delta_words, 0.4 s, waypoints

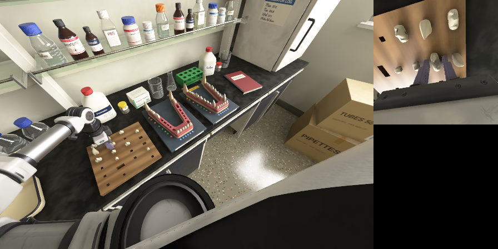R -397 573 311, 0 100 0, -61 0 80, 30. Base. Camera 610, 0 79 61, 100 0 0

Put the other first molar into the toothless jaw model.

R right 0 close 18 B500500500
